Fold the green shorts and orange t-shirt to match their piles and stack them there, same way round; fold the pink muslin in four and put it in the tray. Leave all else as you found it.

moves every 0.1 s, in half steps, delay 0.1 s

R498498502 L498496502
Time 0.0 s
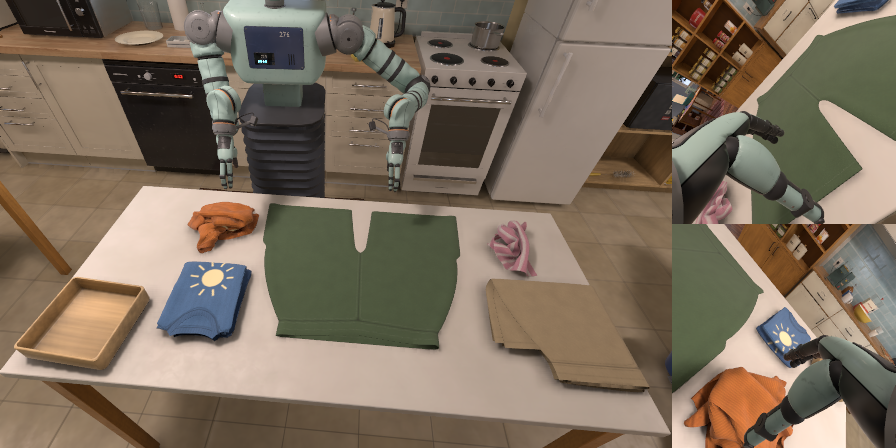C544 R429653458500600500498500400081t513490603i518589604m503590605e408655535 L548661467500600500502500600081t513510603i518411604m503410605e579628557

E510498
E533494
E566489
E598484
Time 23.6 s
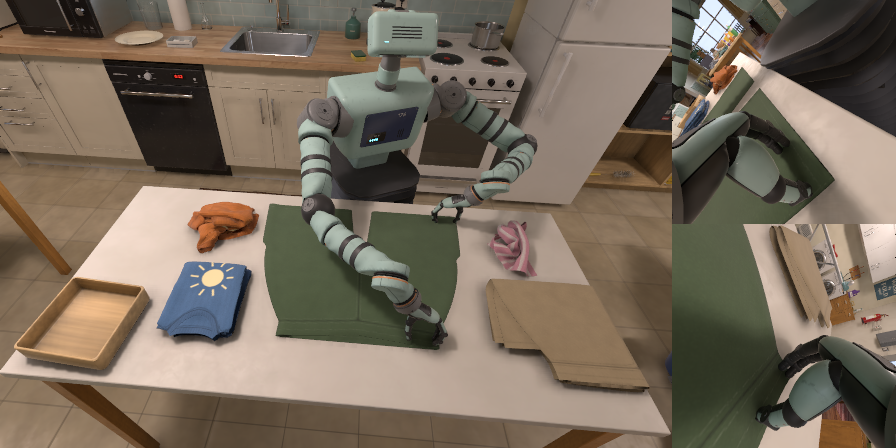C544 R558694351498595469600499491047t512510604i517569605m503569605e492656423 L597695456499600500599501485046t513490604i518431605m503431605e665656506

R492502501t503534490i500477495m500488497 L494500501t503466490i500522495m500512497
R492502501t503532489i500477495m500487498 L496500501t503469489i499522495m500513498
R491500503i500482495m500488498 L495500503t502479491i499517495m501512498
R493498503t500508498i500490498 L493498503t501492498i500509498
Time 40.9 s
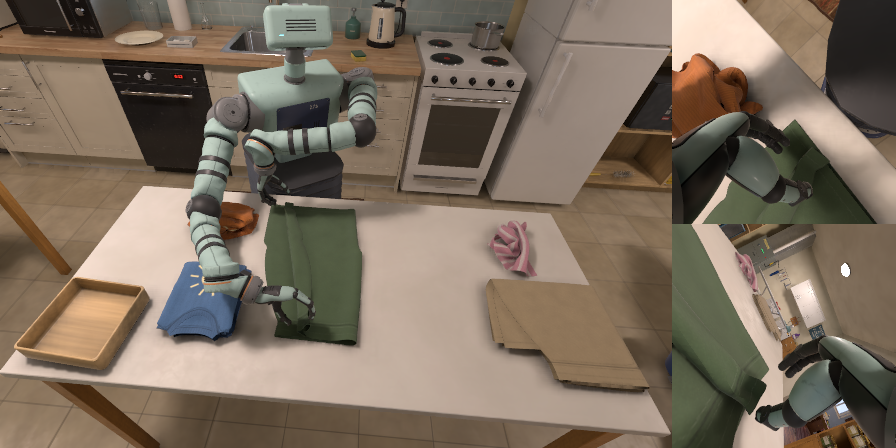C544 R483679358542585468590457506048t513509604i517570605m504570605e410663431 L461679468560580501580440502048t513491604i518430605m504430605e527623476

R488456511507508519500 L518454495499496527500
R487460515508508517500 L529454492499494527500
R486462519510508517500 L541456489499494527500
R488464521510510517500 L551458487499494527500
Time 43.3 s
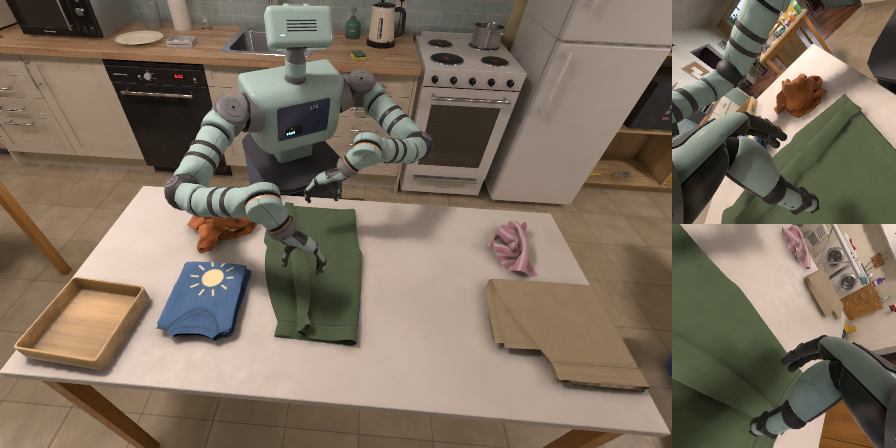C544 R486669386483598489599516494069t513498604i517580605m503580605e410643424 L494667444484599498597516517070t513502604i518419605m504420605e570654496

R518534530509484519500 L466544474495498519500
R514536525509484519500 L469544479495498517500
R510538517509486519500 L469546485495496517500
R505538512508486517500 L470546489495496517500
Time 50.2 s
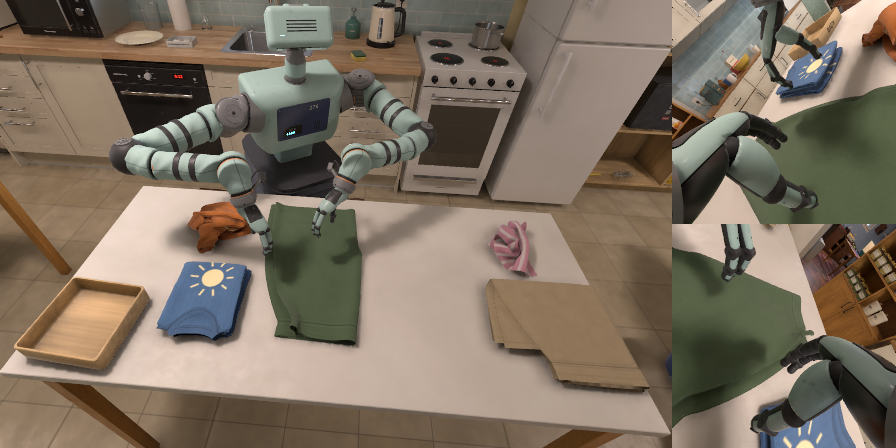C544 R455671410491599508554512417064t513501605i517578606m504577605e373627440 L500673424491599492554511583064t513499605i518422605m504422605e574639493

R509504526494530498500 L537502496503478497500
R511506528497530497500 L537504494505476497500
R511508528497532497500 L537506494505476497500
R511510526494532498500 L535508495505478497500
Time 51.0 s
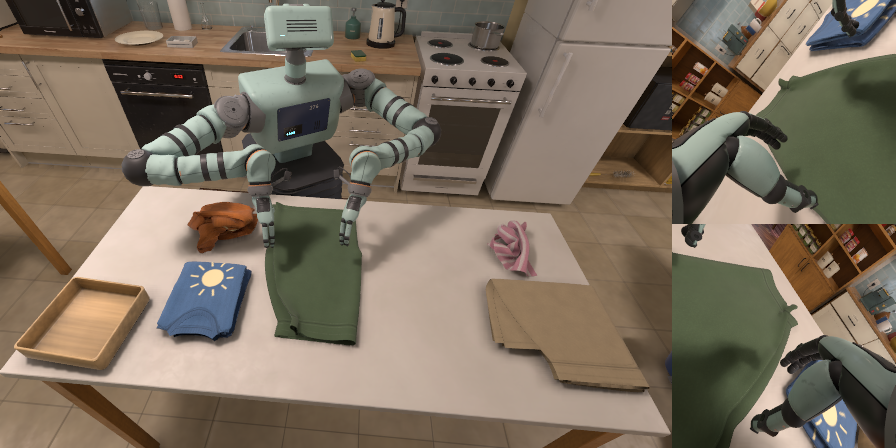C544 R460676420498600503510503401064t513501605i517578606m504577605e385632432 L515677421498600497523503597064t513499605i518422605m504422605e577637495

R512512522496526499500 L522512496503482497500
R509510519497520497500 L518510497502486499500
R506508514498514499500 L511506499502490499500
L506502502501494498500
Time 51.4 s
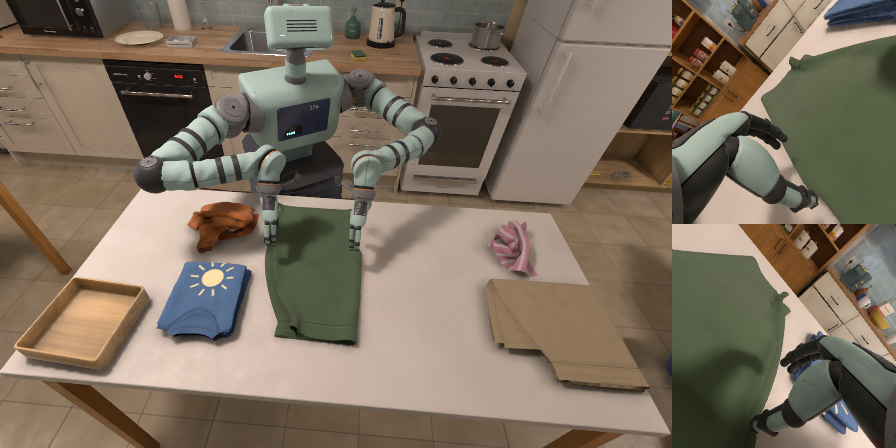C544 R462680424500600500493500400064t513501605i517578606m504577605e392633428 L520680420499600500510500599064t513499605i518422605m504422605e576637495

R501498504500502500500
hold
hold
R501504502 L499504502
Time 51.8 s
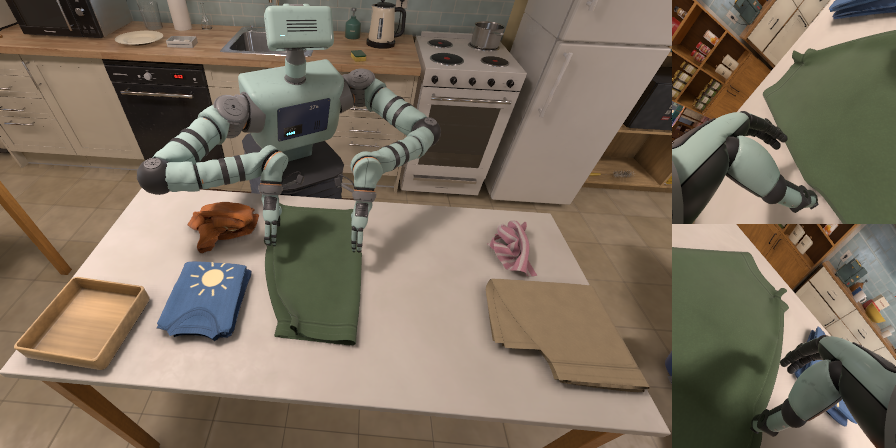C544 R462680425500600500491500400064t513501605i517578606m504577605e392633428 L520681419500600500509500600064t513499605i518422605m504422605e576637495

R504514501 L498514501
R506524502 L498522501
R506530500 L496528501
R506530500 L496532501
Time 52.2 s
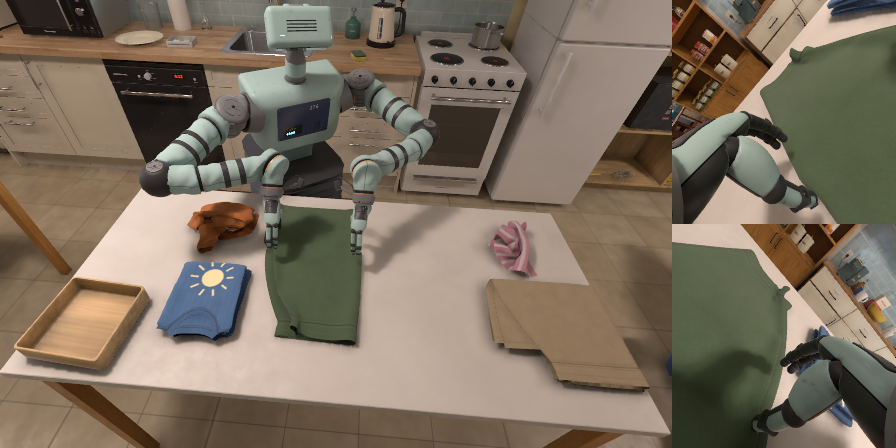C544 R463685424500600500491500400064t513501605i517578606m504577605e393637428 L520685419500600500509500600064t513499605i518422605m504422605e575640495

R506530500 L498532501
R504524501e503532505 L498524501
R503516503 L497516503
R501508502 L499506504
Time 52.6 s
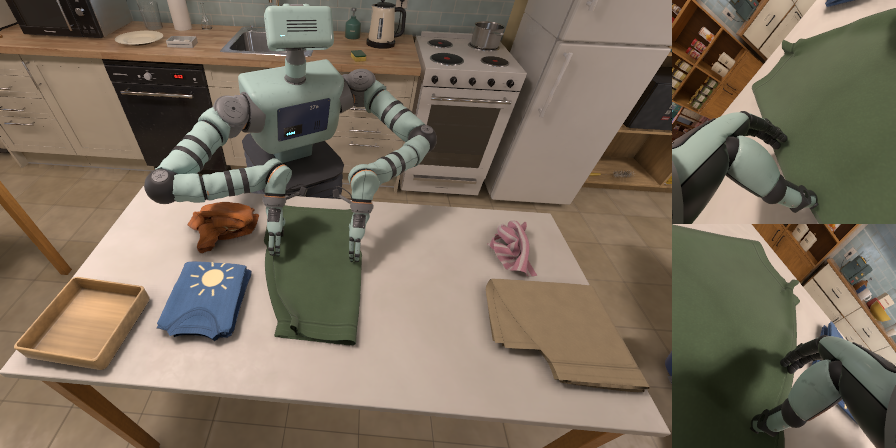C544 R464691424500600500491500400064t513501605i517578606m504577605e394643429 L519692419500600500509500600064t513499605i518422605m504422605e574644495

hold
hold
hold
R501498502 L499502502
R501502502 L499504502
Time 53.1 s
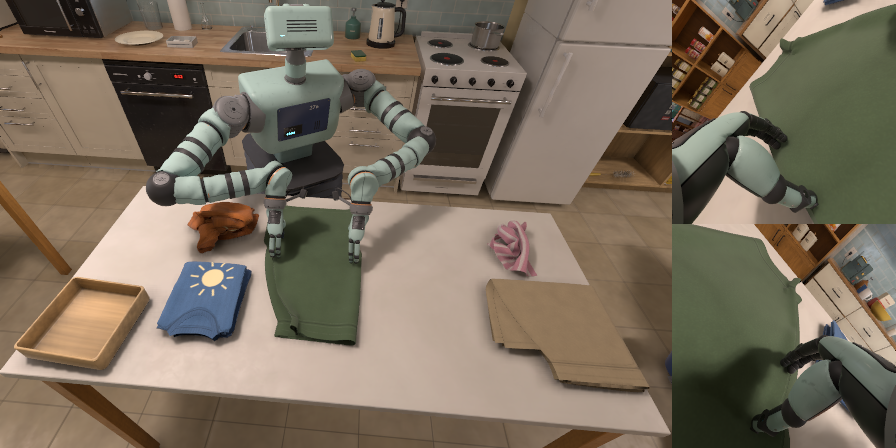C544 R464692424500600500491500400064t513501605i517578606m504577605e394643429 L519692419500600500509500600064t513499605i518422605m504422605e574645495

R501504502 L501504502
R499504502 L501504502
R499504502 L501504502
R501504502i500501500m500499500 L501504502
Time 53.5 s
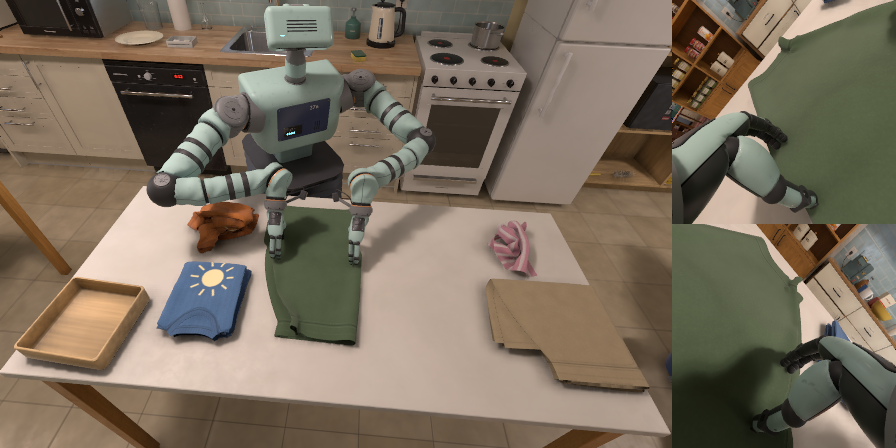C544 R464694424500600500491500400064t513501605i517578606m504578605e394644429 L519694419500600500509500600064t513499605i518422605m504422605e574645495

Rt500507500i500497500m500497500
Rt501513500i500493500m500495500 Lt499500499
Rt501516500i500490500m500494500
Rt501511500m500494500
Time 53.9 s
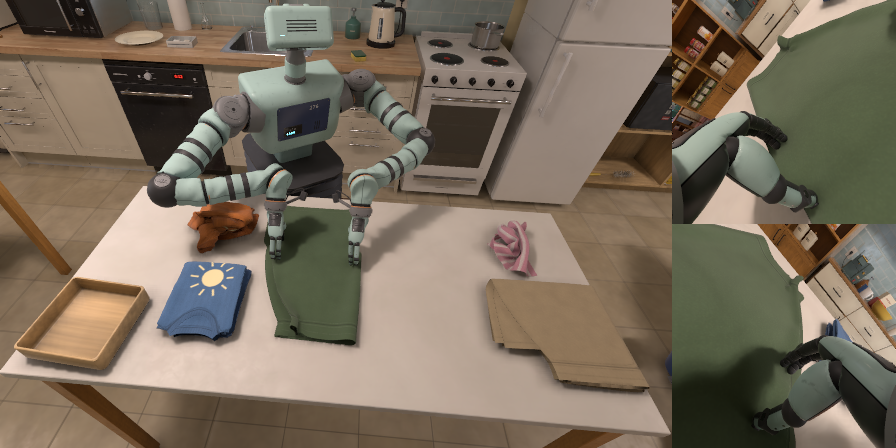C544 R464694424500600500491500400054t513507605i517574606m503575605e394645429 L519694419500600500509500600064t513499604i518422605m504422605e574646495

Rt500506500m500495500 Lt499500500
Rt500503499i500496499m500494499
Rt500501499
Rm500496500
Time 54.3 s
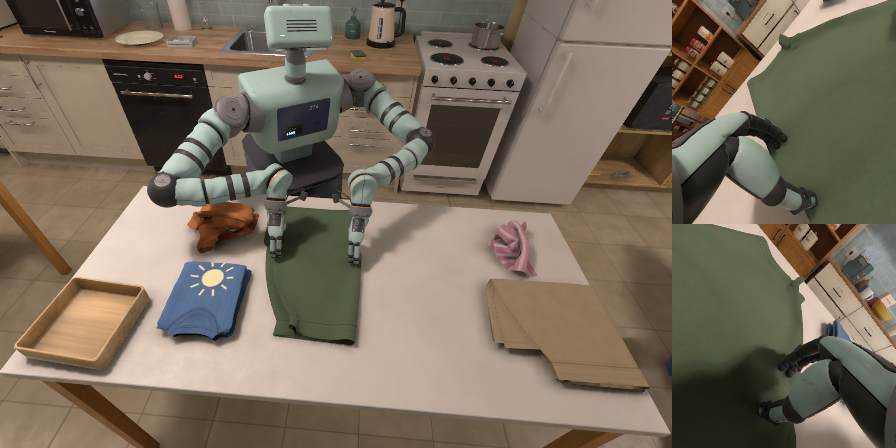C544 R464694424500600500491500400042t513514605i517568605m504568605e394645429 L519694419500600500509500600065t513499604i518422605m504422605e574646495

Rm500497501 Lm500501501
hold
Rt499500500m500499500 L499500502t500495500i500503500
R499500502t499497501i500502501m500502500 Lt500487501i500508501m500504500
R499502502t499496501i500503501m500503500 Lt501476499i500515500m500508499
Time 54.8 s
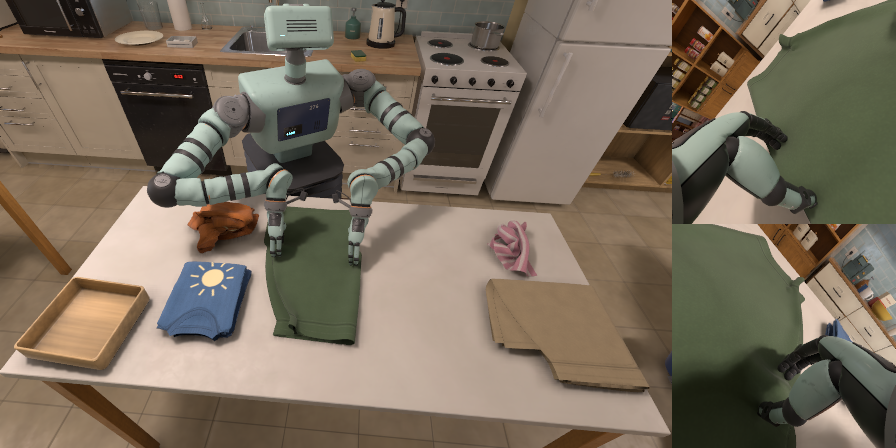C544 R464694424500600500491500400041t513513604i517567605m504566605e394645430 L519694419500600500509500600059t513495604i518424605m504423606e574646495

Rt500496500m500504500 Lt502466494i500523498m500513498
Rt500496500i501503500m500504500 Lt502472493i500520497m500513498
Lt501484495i500515497m500512499
Rt500496499m500503500 L501500502t500499500i500506499m500509500
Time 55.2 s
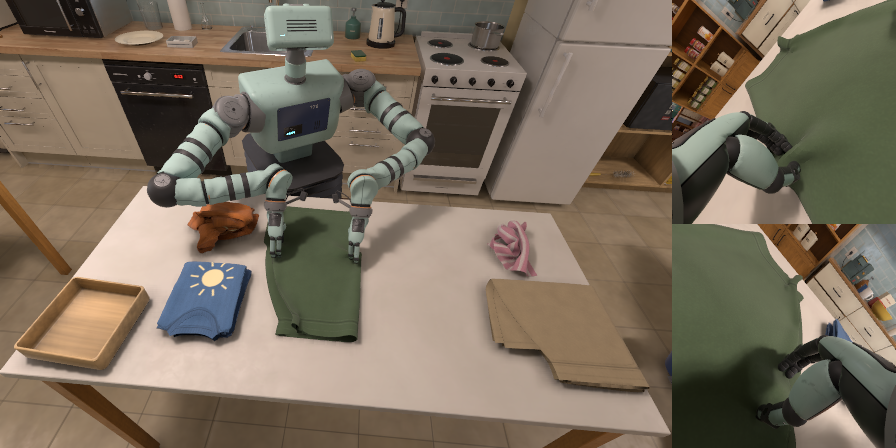C544 R464694424500600500491500400047t513510605i518569606m504570605e394645430 L519695419500600500509500600010t515464599i518446603m504436604e573646495

R501500504 Lt499506503i500501500
Rt500503500i500499500m500499500 Lt499508503i500498501m500503500
Rt500511500i500494500m500496500 Lt499513504i500491502m500497501
Rt501520498i500488499m500493499 Lt499520503i500485502m500491501
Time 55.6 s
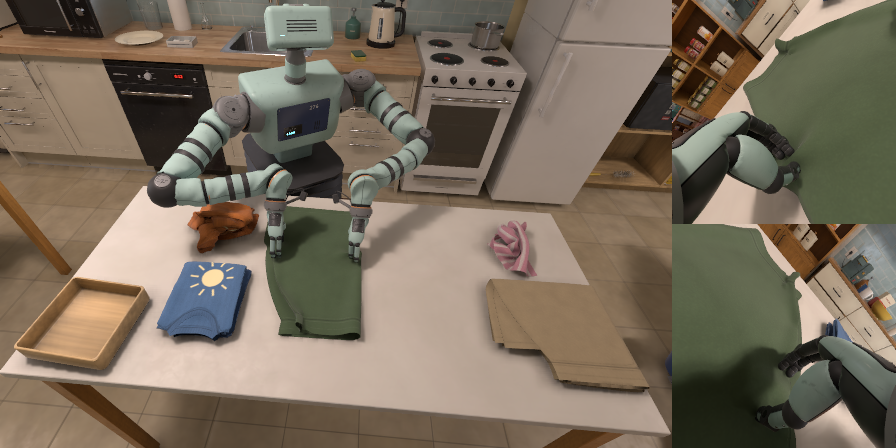C544 R464694424500600500491500400046t513511604i518569605m504570605e394645430 L519695419500600500509500600016t514471602i518446604m504440604e574646495

Rt502523496i499485498m500492499 Lt499520502i500484501m500490501
Rt501515497i500489498m500493499 L499500502t499519501i500485501m500491501
Rt500505499i500494499m500495500 Lt499516500i500488500m500493500
Rt499498501i500498500m500496500 Lt500512499i500491500m500494500
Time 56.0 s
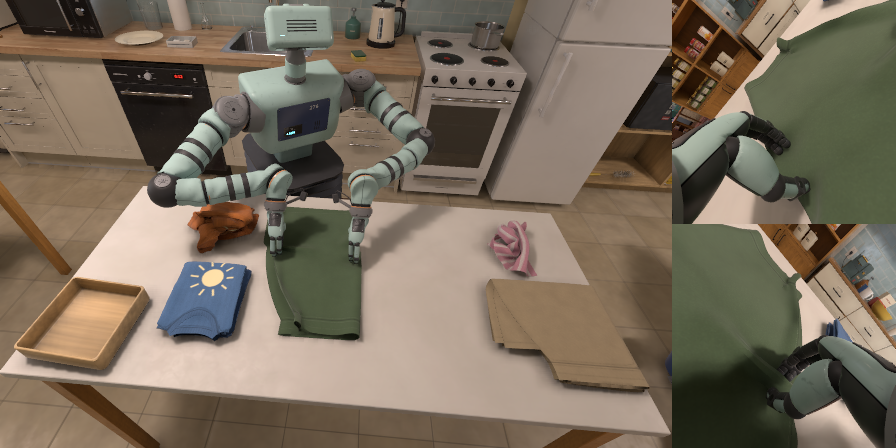C544 R464695424500600500491500400017t514530602i518557604m504561604e394645430 L519695419500600500509500600047t512491605i517431605m504431605e574646495

Rt499496502i500500501m500498501 Lt500508499m500495500
Rt499496502
Rt499496501 Lt500493500i500504500m500501500
Rm500498500 Lt501478499i500513499m500507499
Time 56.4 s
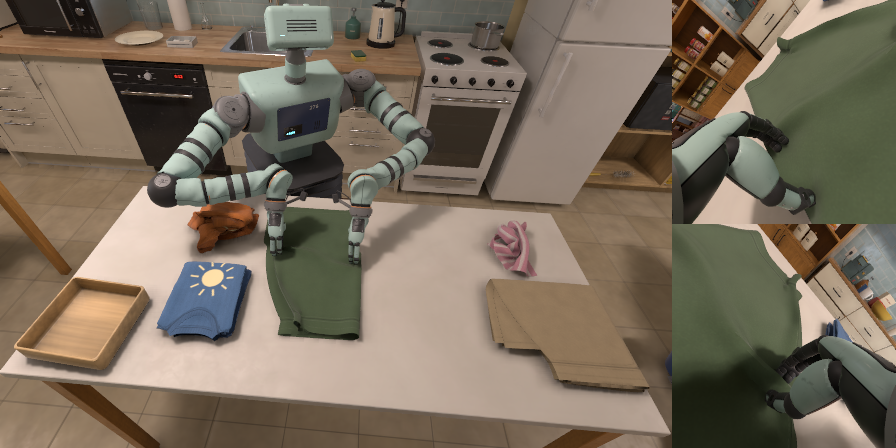C544 R464694424500600500491500400019t513527603i518557605m504560605e394645430 L519695419500600500509500600057t512497604i517428605m504428605e574646495

Lt502466495i500521498m500511499
Rt500497501i500501500m500499500 Lt503464491i500524495m500513498
Rt500493501i500504500m500502500 Lt502476493m500512499
Rt500489501i500508500m500505500 Lt501493498i500508498m500509499
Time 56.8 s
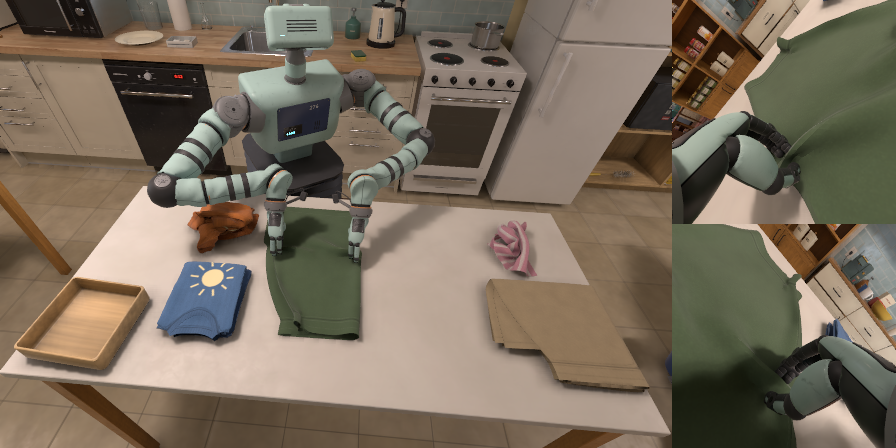C544 R464695424500600500491500400022t513524604i518557605m504560605e394645430 L519695419500600500509500600005t514463599i518450602m504441603e574646495

Rt499488501i500508501m500506500 Lt499504503i500501501m500505501
Rt499489501i500508501m500506501 Lt499506503i500500501
Rt499491501i500506501 Lt499507503i500499501
Rt500492500i500506500m500503500 Li500499501m500503500
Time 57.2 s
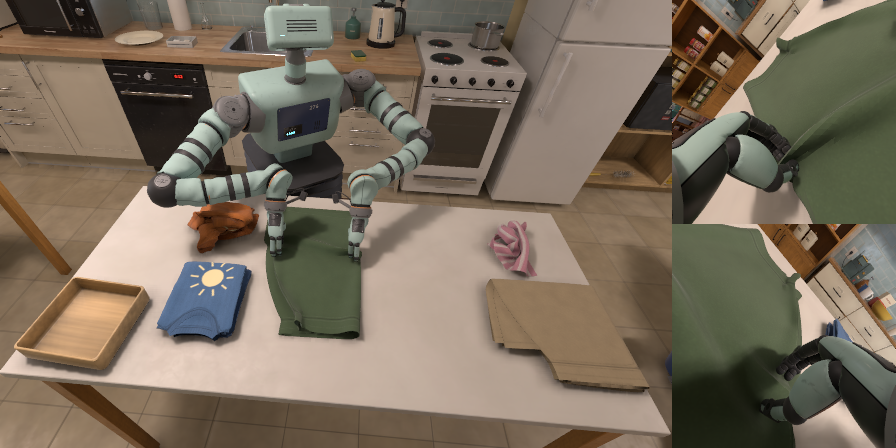C544 R464694424500600500491500400037t513515605i517564605m504566605e394645430 L519695419500600500509500600008t514468602i518450603m504444604e574646495

Rt500493500 Lt499505502
Rt500498500i501501500m499499500 Lt499505501i500498501m500501500
Rt500508499i500496500m500498500 Lt499510502i500493502m500496501
Rt501522496i500487498m500493499 Lt500514502i500488502m500491501
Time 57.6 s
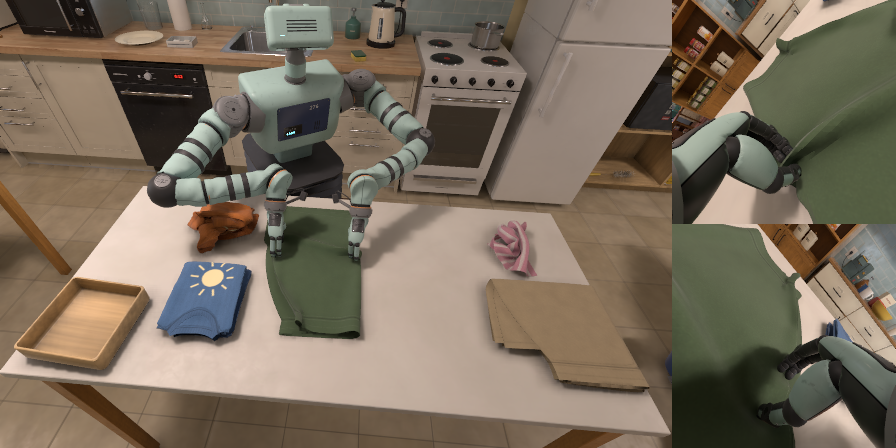C544 R464694424500600500491500400041t513512604i518566605m503566605e394645430 L519695419500600500509500600014t513472603i518448604m504445605e574646495

Rt503533490i499480495m500490497 Lt500514501i500487501m500490500
Ri500481495m500490497 Lt500513500i500487500m500491500
Rt501512496i500490498m500493499 Lt500510500i500489500m500493500
Rt499497503i500499501m500497501 Lt500508500
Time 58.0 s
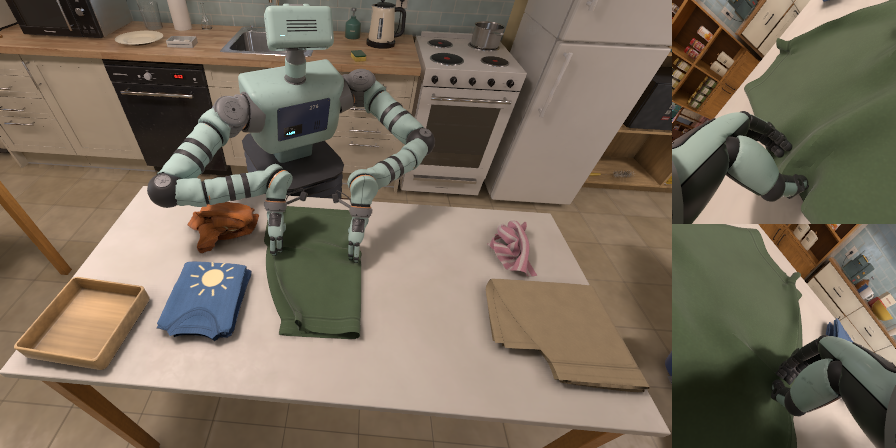C544 R464695424500600500491500400002t515538598i518550602m503556602e394645430 L519695419500600500509500600038t513486604i518436605m504435605e574646495

Rt499494504i500501502 Li500494500m500496500
Rt499494503i500502501m500501501 Lt500498500i500499500m500499500
Rt499490503i500506501m500503501 Lt501484499i500508500m500504500
Rt499486503i500509502m500505502 Lt502472494i500517497m500509499
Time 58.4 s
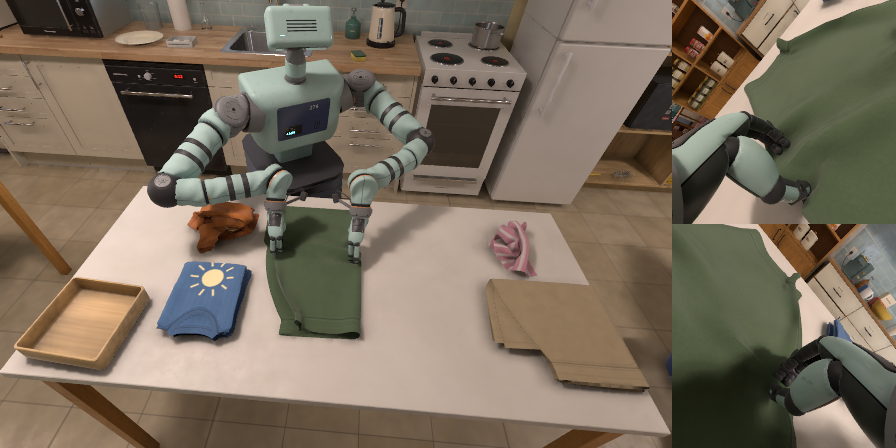C544 R464695424500600500491500400009t513532602i517551604m503556604e394645430 L519695419500600500509500600040t513486604i518434605m504433605e574646495

Rt499485503i500510502m500506502 Lt503464488i500523494m500512498
Rt500487502i500509502m500505501 Lt502474490m500510498
Rt500489501i501508501m500505501 Lt500492498i500507499
Rt500491500i501507500 Lt499502502i499502501m500502501
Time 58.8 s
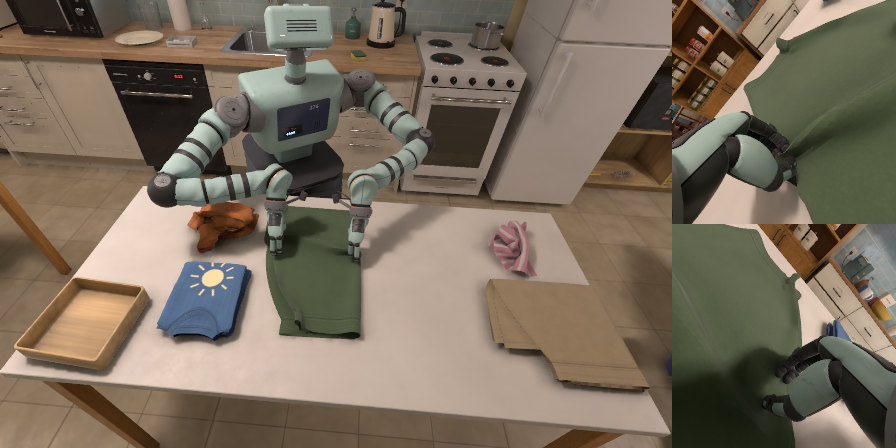C544 R464694424500600500491500400028t513519604i517559605m503561605e394645430 L519695419500600500509500600003t514462599i518449603m504444603e574646495

Rt500492500 Lt499504503i499501501
Ri500505500m500502500 Lt499505503i500500501
Lt499505503
Rt500501500i500500501m500501500 Lt500505502i500499501
Rt501514498i500492499m500496499 Lt500508502i500495501m500498501
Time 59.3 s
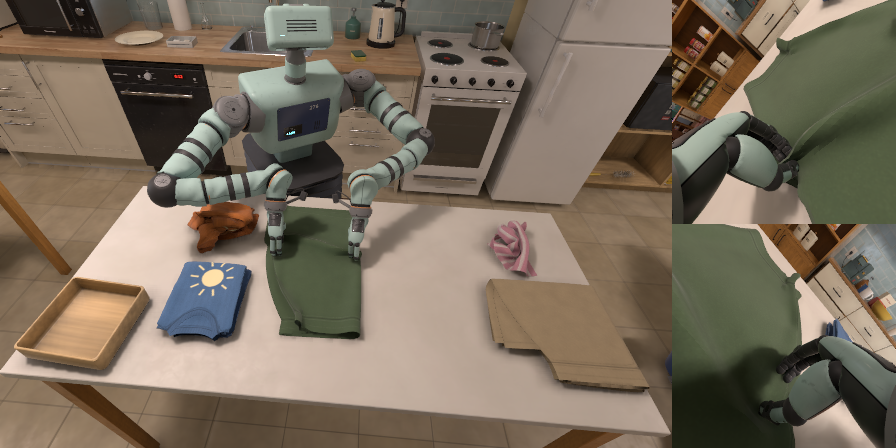C544 R464694424500600500491500400036t513514604i518563605m503562605e394645430 L519695419500600500509500600008t513467603i518449604m504445604e574646495

Rt502527493i499484496m500491497 Lt499512501i500491501m500496501
Rt503534487i499478493m500488496 Lt499513501i500491501m500495501
Rt503525489m500489497 Lt499512501i500491501m500495501
Rt501508498i500493499m500494500 Lt500509501i500493501
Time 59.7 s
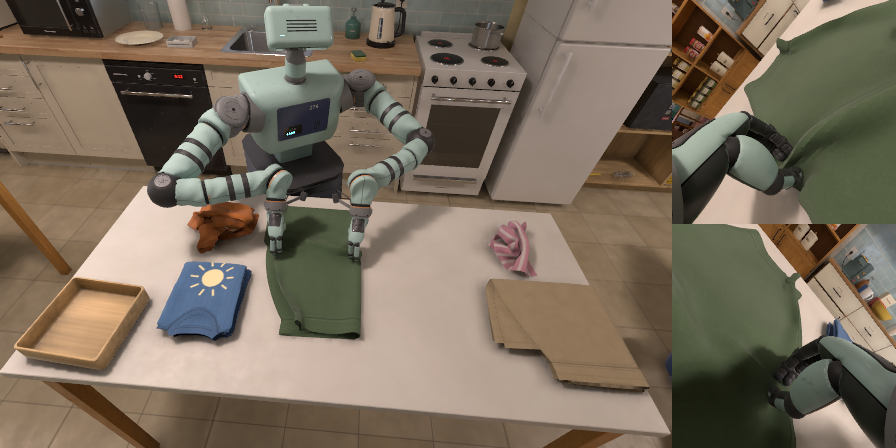C544 R464695424500600500491500400000t514538599i517549602m503552602e394645430 L519695419500600500509500600022t513478604i517443605m504442605e574646495

Rt500500501i500497500m500498501 Lt500507501i500494501m500497501
Rt500497502i500499500m500499501 Li501495501m500497501
Rt499496502i500500501m500500501 Lt500496500i500501500m500501500
Rt499492503i500503501m500502501 Lt501484497i500508498m500504499
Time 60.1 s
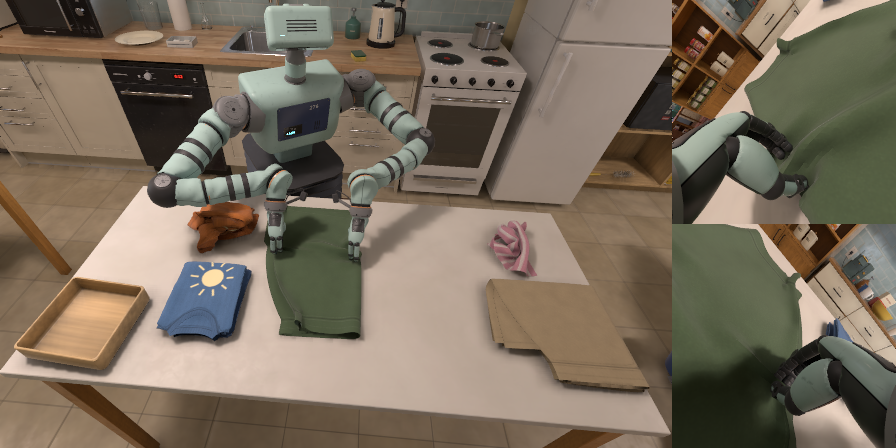C544 R464695424500600500491500400001t514536600i517549603m503551604e394645430 L519695419500600500509500600032t513484605i518439605m504439605e574646495

Rt499488503i500506502m500505501 Lt502474493i500515496m500508498
Rt499488503i500508502m500506501 Lt503473490i500517495m500509497
Rt499489502i501507501 Lt501485494i500510497m500506498
Rt499491502i501507501m500504501 Lt500497500i499503500m500503500
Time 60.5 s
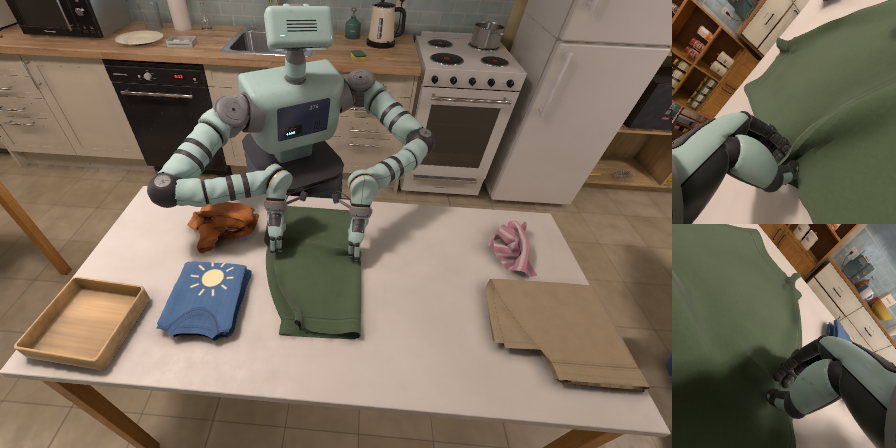C544 R464695424500600500491500400015t513526603i517553605m503555604e394645430 L519695419500600500509500600003t514464600i518450603m504446603e574646495

Rt500498501i501502501m500500501 Lt500499501
Rt501505499i500498500m500499500 Lt500501501i500502500
Rt501515496i499492498m500496499 Lt500502501i500501500m500502500
Rt502522493i499487496m500494498 Lt500503501
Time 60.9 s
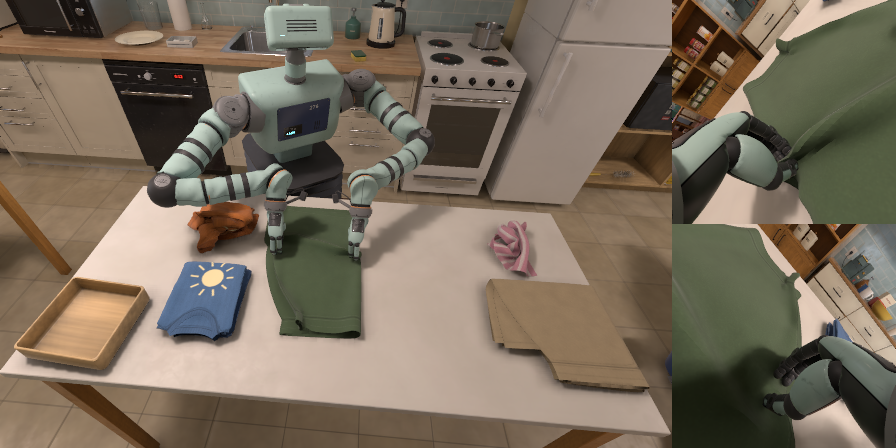C544 R464694424500600500491500400018t513525604i518555605m503556605e394645430 L519695419500600500509500600003t514465601i517450604m504447604e574646495

Rt503527488i499483493m500491496 Lt500503502i500500501m500501501
Rt503521489i500485494m500491497 Lt500505502i500499501m500500501
Rt503520489i500485493 Lt499502502i500501501m500503501
Rt503520489i499484493m501493498 Lt499500502i500502501m500504501
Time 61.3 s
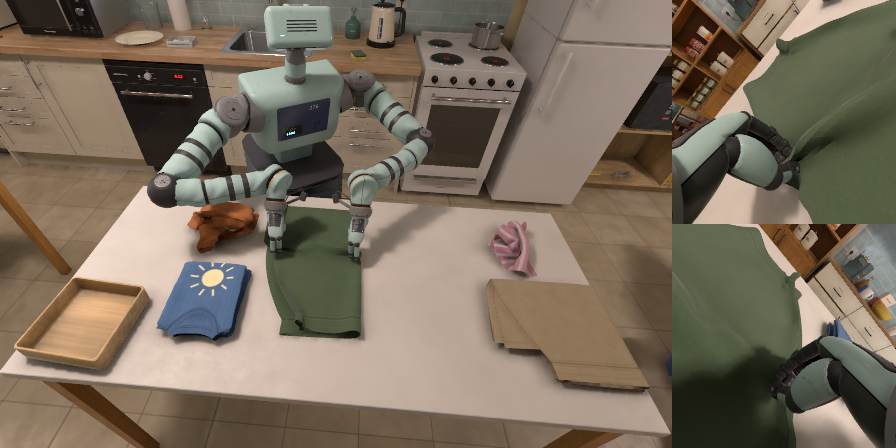C544 R464695424500600500491500400000t514538601i519548603m503550603e394645430 L519695419500600500509500600006t513468603i517451604m504448605e574646495

Rt502521488m501492497 Li500503501m500505500
Rt502521488m501492497 Lt500497500i500504500m500506499
Rt502522488i495485493m500491497 Lt500495500i500506500m500507499
Ri495484493 Lt500494500i500506500
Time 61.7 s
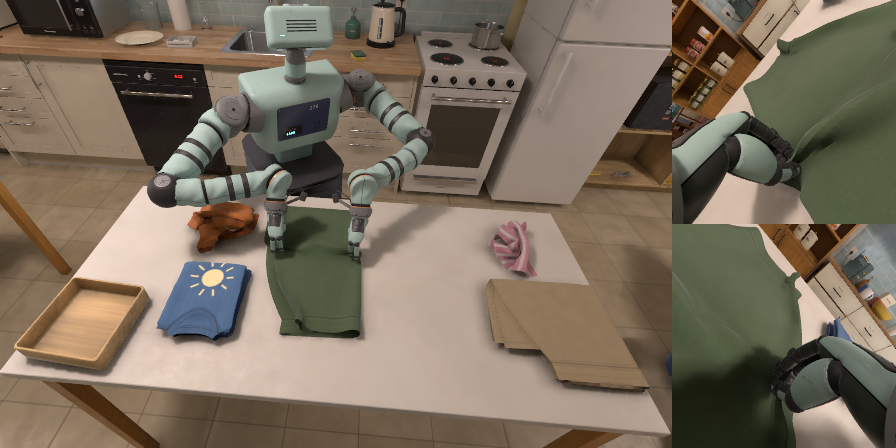C544 R464695424500600500491500400000t515538601i521547603m504549604e394645430 L519694419500600500509500600004t513468605i517453606m504451606e574646495

Rt502522487m500491496 Lt500499499i500507498m500501499
Rt503521488i494485493m500491496 Lt500490497i500509497m500505498
Ri495484492 Lt502476490i499517493m500511496
Lt504463481i497523488m501514493
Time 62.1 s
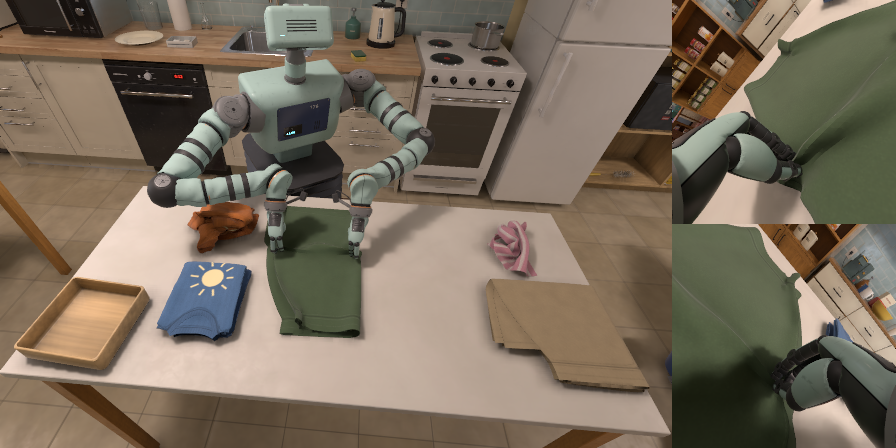C544 R464695424500600500491500400000t512541600i519546604m503548604e394645430 L519694419500600500509500600002t513469606i518457606m503453606e574646495

Rt505521487i497482491 Lt505461478i498525486m501514493
Rm502490496
hold
Rt505522487m501490496
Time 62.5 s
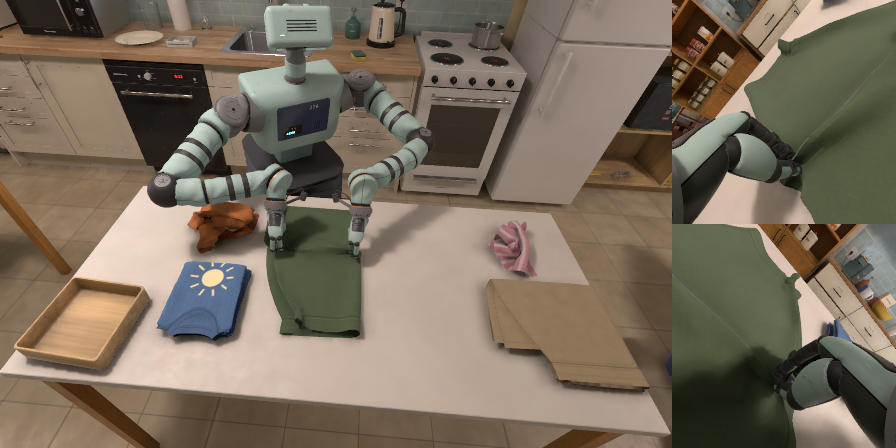C544 R464695424500600500491500400000t512541601i519545604m503548604e394645430 L519694419500600500509500600000t513468606i518456606m504454606e574646495

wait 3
Ri498481490
hold
Rt505523486i498481490
Rm502490495
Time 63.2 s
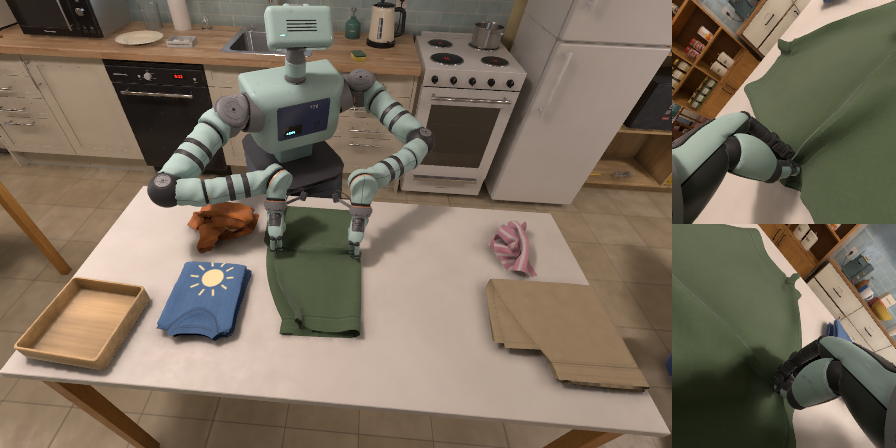C544 R464695424500600500491500400000t511541601i518545604m502547604e394645430 L519694419500600500509500600000t513468605i518456606m503455606e574646495

hold
R499496502 L501502502
R499492502m500489495 L501498502
R501486502 L501490502
R501480502 L501482504
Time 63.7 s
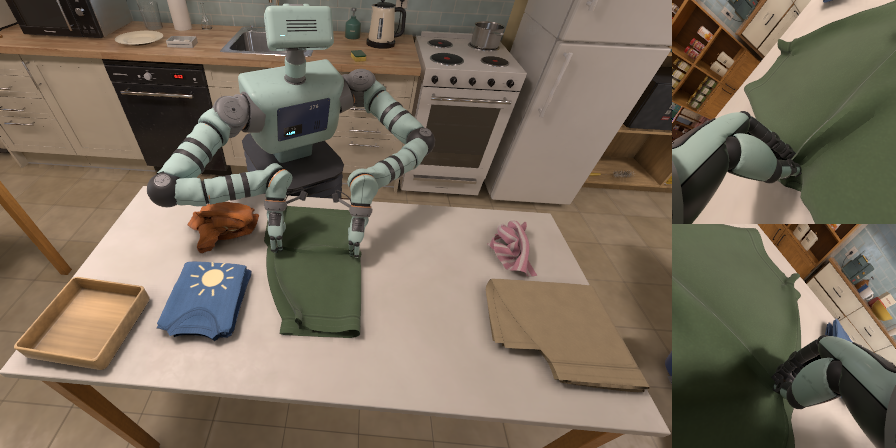C544 R464694424500600500491500400000t512541601i518545604m503548604e394644429 L519694419500600500509500600000t513468605i518456606m503454606e574645495

R501476502 L501476504
R501472504 L501472504
R499470504 L501470504
R499470504 L499470504
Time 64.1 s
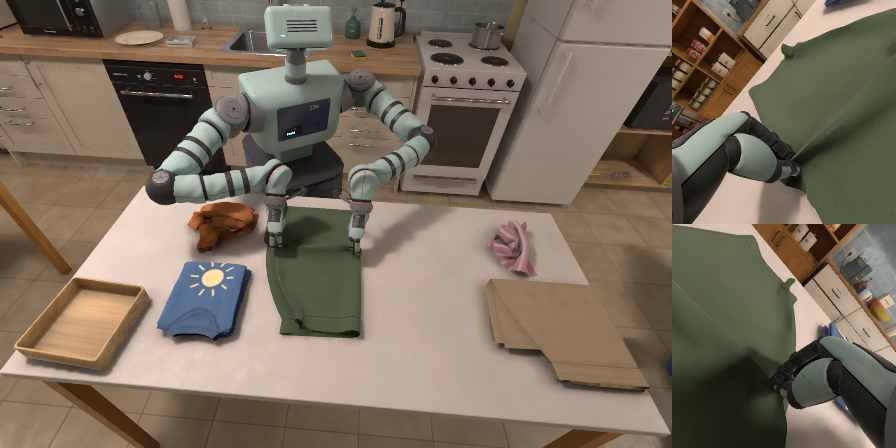C544 R464689424500600500491500400000t511541601i518546604m502547605e394640428 L519689419500600500509500600000t513468605i518456606m503455606e575642495

R501470504 L499470502
R501470504 L501470502
R501472502 L501472504
R501474502 L501474504
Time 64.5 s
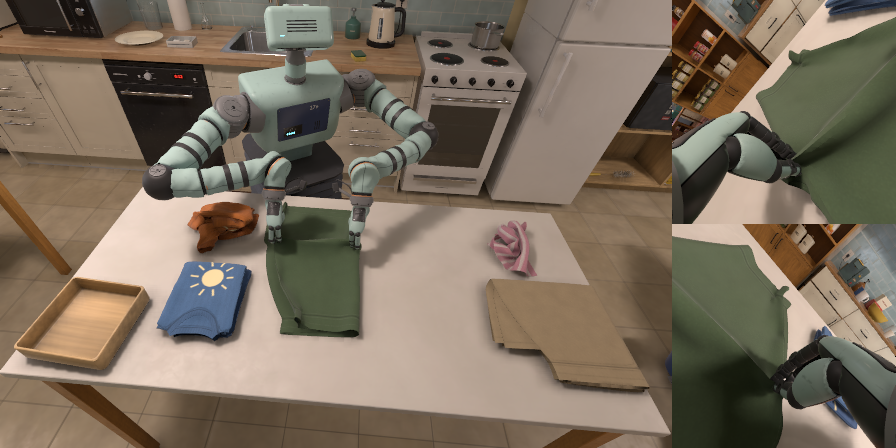C544 R464683424500600500491500400000t511541601i518546604m502547605e394635428 L519683419500600500509500600000t513468605i518456606m503455606e575639494

R501478504 L501476502
R501482504 L501482502
R499488502 L501488504
hold
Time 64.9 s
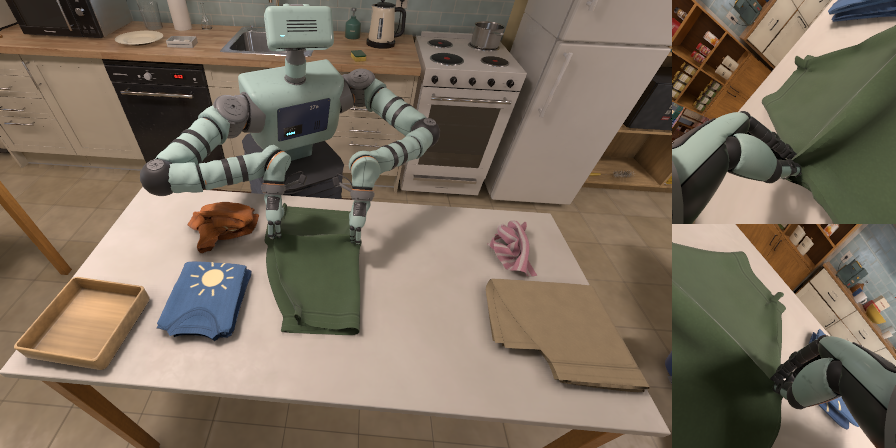C544 R464679424500600500491500400000t511541601i518546604m502547605e394632427 L519679419500600500509500600000t513468605i518456606m503455606e575637494

R501496502
hold
hold
hold
R499504504 L501502502
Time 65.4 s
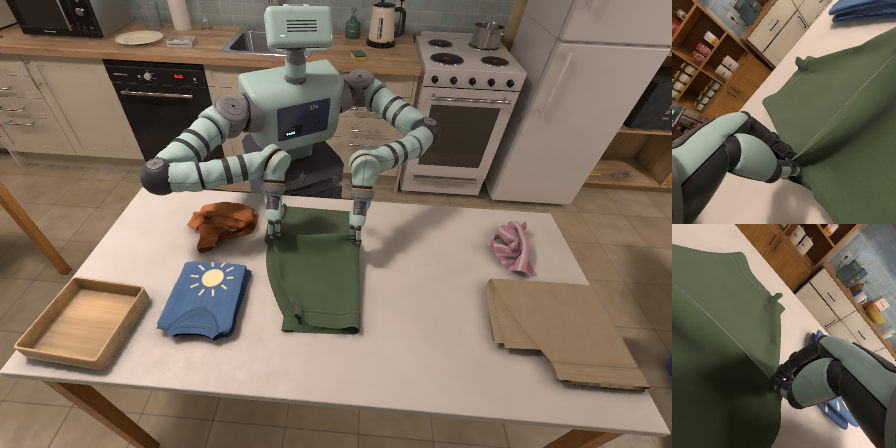C544 R464679424500600500491500400000t511541601i518546604m502547605e394632427 L519679420500600500509500600000t513468605i518456606m503455606e575637494

R499512504 L501508502
R499520502 L501514502
R499528502 L501518502
R499530504 L501518502
